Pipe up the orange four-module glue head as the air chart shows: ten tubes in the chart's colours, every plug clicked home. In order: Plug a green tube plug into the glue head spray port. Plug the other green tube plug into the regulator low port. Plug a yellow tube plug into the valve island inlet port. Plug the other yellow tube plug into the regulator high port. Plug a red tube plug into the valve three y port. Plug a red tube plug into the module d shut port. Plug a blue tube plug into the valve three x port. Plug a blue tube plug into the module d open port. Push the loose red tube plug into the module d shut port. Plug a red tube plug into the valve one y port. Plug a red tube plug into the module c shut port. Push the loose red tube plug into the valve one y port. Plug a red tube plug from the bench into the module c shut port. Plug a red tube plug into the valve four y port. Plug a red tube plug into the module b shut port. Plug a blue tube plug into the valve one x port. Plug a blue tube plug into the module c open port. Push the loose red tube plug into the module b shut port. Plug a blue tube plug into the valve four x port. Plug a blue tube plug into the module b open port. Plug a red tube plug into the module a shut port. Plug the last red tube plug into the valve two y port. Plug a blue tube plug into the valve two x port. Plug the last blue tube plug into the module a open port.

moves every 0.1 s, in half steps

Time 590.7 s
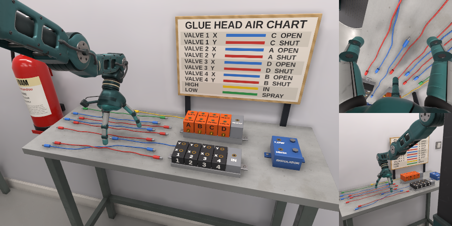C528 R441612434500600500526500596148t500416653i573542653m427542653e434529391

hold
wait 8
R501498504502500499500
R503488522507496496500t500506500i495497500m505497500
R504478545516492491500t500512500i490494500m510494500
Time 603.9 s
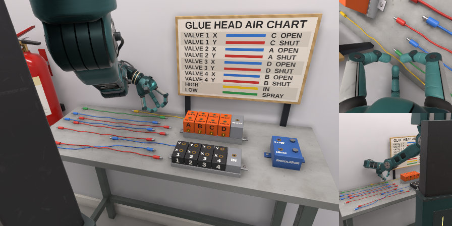C528 R479618479545588489416547526024t500480636i517510636m482510637e449564427

R506538506e503518515
R504528507m495503501e503522512
R504516507e502508513
hold
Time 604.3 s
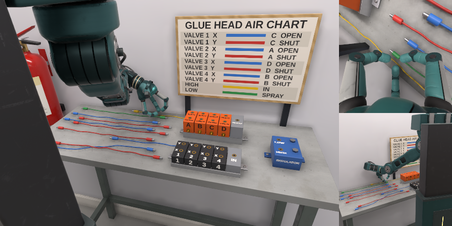C528 R479622479545588489415547526024t500480636i517510636m482510637e449572426

hold
R506494506496500505500
R506484501498494511500
R507472500499482520500
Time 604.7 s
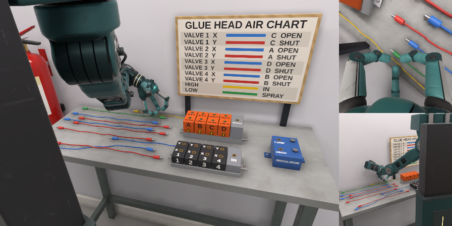C528 R480620479541590490412543523025t500480636i517510636m481511637e450575424

R509468499500472529500m496502500
R514480495502462539500
R518506498504452548500m501499499
R518526502504452545500m504498499
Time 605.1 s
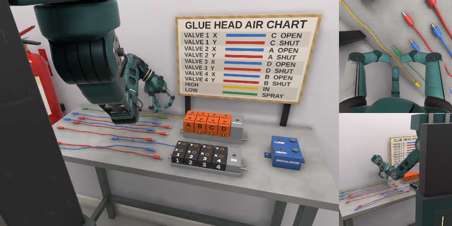C528 R482619479515599500401515495027t500480636i517510636m478512637e457584417

R513536508504462534500
R507532507503478522500
R502518503m502499500
hold
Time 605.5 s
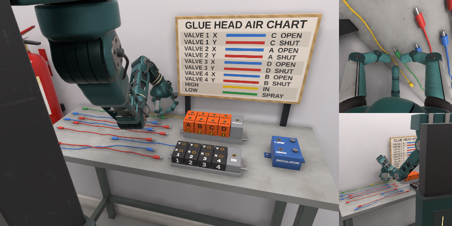C528 R483624480501600503402501481024t500480636i517510636m482510636e462587413

R499500498502500499500
hold
R500500500
R497496495499504496500
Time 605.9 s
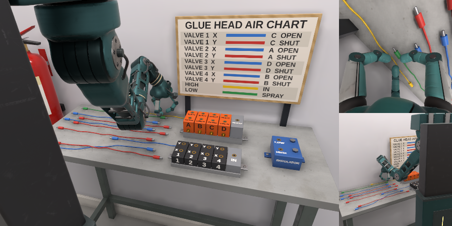C528 R483624480502600503402502481023t500480636i517510636m482510636e462588413

R493486486498512487500
R483486478498522475500
R472494473497532463500
R472502483496538459500
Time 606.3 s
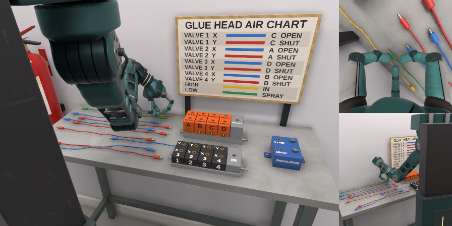C528 R479622475522598500402522499023t500480636i517510636m483510636e456588412

R479502505495538460500
R487500521495532465500
R495502525495524472500
R502506521498518479500
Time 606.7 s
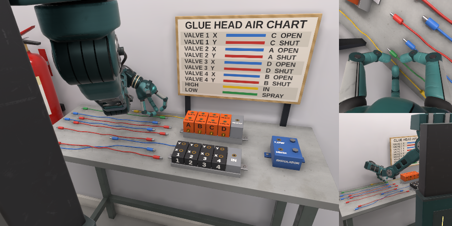C528 R478622479543590490412544518023t500480636i517510636m483510636e449578421

R503506512499512488500
R503506505499506496500
R502504503
R502504503500500500500
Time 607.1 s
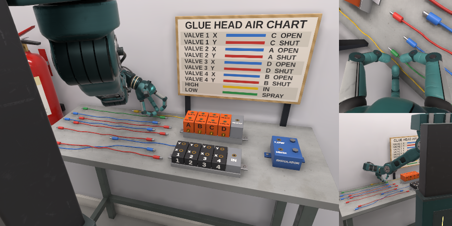C528 R478622480546588489415548522023t500480636i517510636m484509636e448572426

Rm498501500
hold
R508510502499504506500t500501500i499499500m501500500
R520526501501508512500t500503498i496497498m504498498
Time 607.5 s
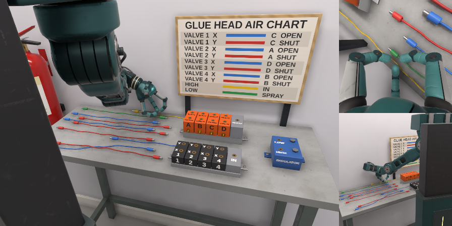C528 R478623480546588489414547522022t500480636i517510636m484509636e448572426

R527534501502510513500t500506497i492495495m508496496
R524532500t500501501i500500501m498501502
R519526499t500499502m494503504
R510522500m491505505
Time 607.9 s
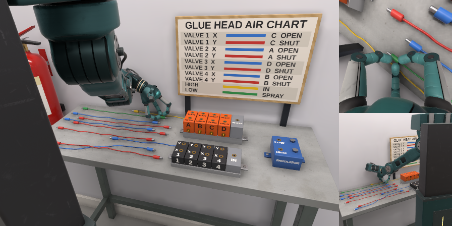C528 R481628480541591490413542526013t500482636i515508635m491505632e451572426

R509524499t500504500i502501502m500500504
R509524499t500506500
R509524499
Rt500505500m499501506
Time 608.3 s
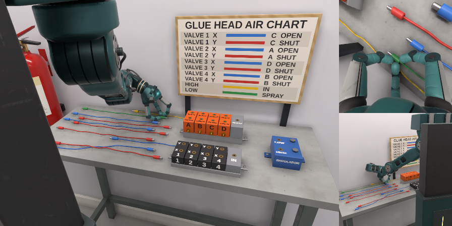C528 R482629480541591490413542526009t500486635i517510637m495503630e451571427

R507524496495502503500m499501506
hold
Rt500503502m499501506
Ri499499500m499500506
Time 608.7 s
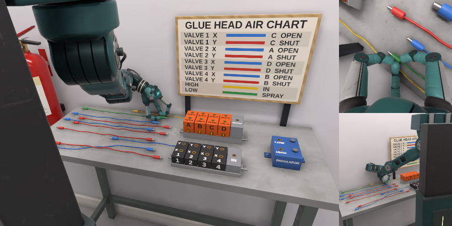C528 R482629480541591489413542526008t500488635i517510637m496502631e451570428

hold
Rt500503501m500500505
Rt500504501
hold
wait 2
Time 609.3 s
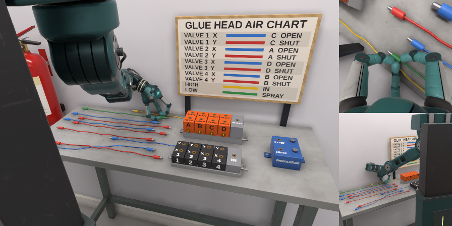C528 R482628480541591489413542527007t500488636i518510638m497502632e451570428

hold
Rt500502500
Rt500502498i494497496m500500501
Rt500505497i491495494m503498499
Rt500507495i488493491m506497497
R503520493t500506497i489494493m504498499
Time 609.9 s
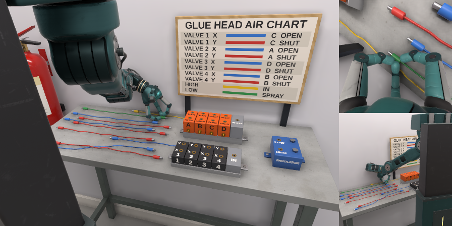C528 R482629480540591489413542527007t500489634i517510637m497502631e451570428

R503514493t500500499i493496496m497502503
R503510493t500494502i498499499m489506505
Rt500489503i502501500m484509506
Rm482511507
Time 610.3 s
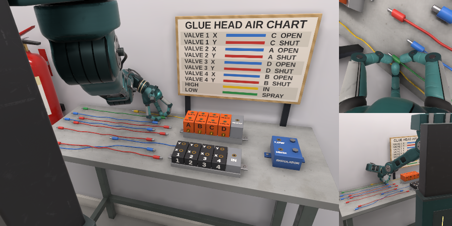C528 R482629479540591488413542526014t500481636i517510636m493504629e452572427

Rt500494501i504502500m480511508
Rm480512509
Rm479512510
Rm478513511
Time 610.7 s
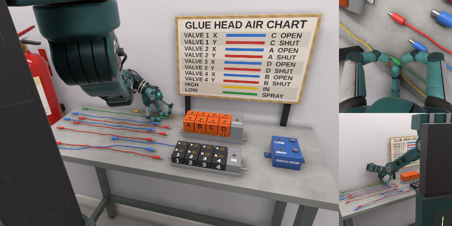C528 R483629478540591488413542526022t500478637i520511636m489507629e452573426

Rm476514512
R495502511m475515513
R491486516i501500502m478513508
R486474519
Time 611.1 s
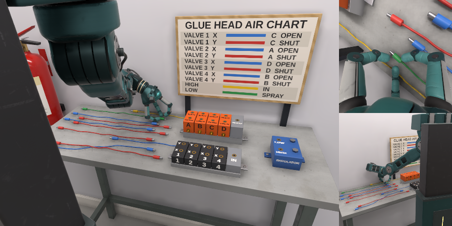C528 R481628478540591488413542525031t500478637i520512637m478513640e451574425

R485466520i499500500
R487468521m486508501
R495478521m489507499
Rm491505498
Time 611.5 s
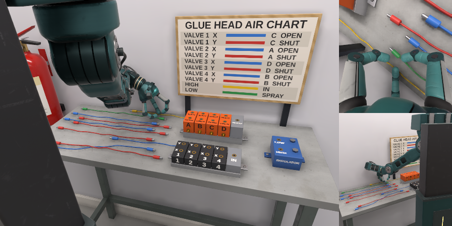C528 R479624478540591487413542524033t500478637i520511636m475515641e450573425

R502490518m492505498
Rm493504498
Rm493504498
R502486518502502503500m493504499
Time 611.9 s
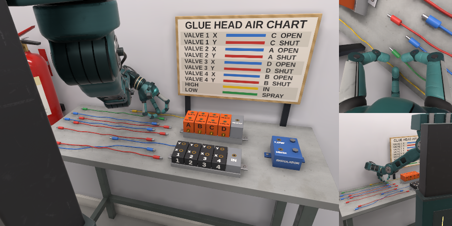C528 R479624478540591487413542524031t500478637i520511636m477513637e450573425

R502478513504498507500m493504499
R504476509507488517500m493504500
R509482506507476529500m494504500
R516488502509464538500t500502500i498499500m502499500
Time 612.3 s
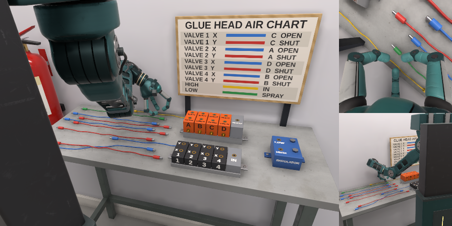C528 R480621479529596496405529513033t500478637i520511636m474515637e452580420

R518492498510456544500
R517500496509456542500
R513508501507466532500m505497500
R507510503505480518500m504497500
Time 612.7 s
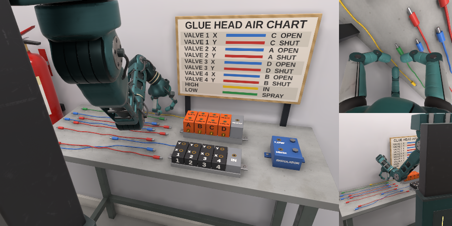C528 R482621479503600506401504487026t500480637i518510636m479512637e461588413

Rt500501499i497499499m502499499
Rt500505497i493496496m506497496
R500500500500500500500t500499500i500500501m501499500
Rt500499501i502501501
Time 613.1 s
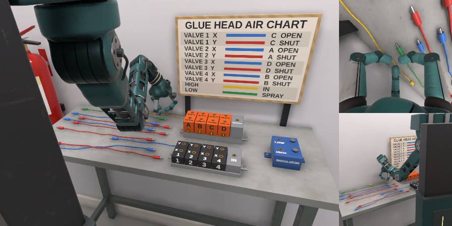C528 R482622480501600506401502485020t500481635i514508635m483510635e462589412

R501506497
R498518494
R495526489497502499500
R495528489
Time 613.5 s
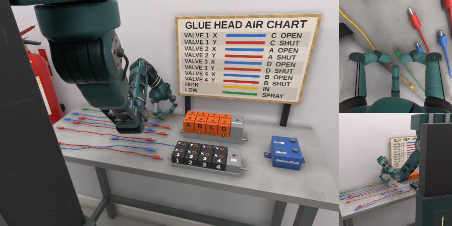C528 R481626478501600505401502485023t500480636i517510636m482510636e461590410

R496526491
R497526495
R499520498
R500512500
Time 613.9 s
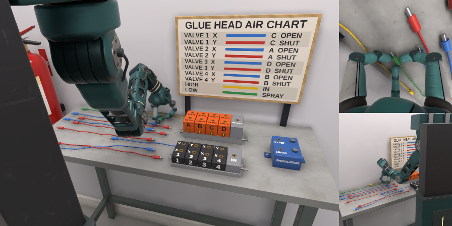C528 R481630477501600505401502485023t500480636i517510636m482510636e461591408

hold
hold
R501502502t500503500i498499501m502499500
Rt500505500i496498501m504498500
Rt500505500
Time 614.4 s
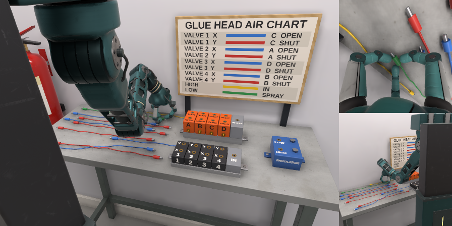C528 R481630477501600505401502485020t500482636i516509636m484509636e461591408

Rt500504500i496498500m504497500
Rt500499500i501500500m502499500
Rt500502498i496498497m504498497
Rt500505495i491495494m508495493
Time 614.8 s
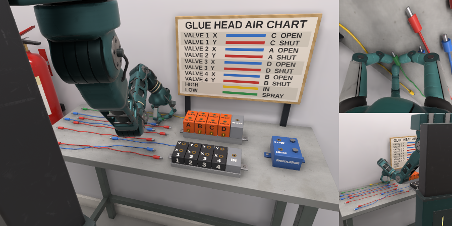C528 R481630477501600505401502486016t500484636i515508636m486508637e461591408

R500502500t500508494i488493492m511493491
Rt500508496
hold
Ri489494493
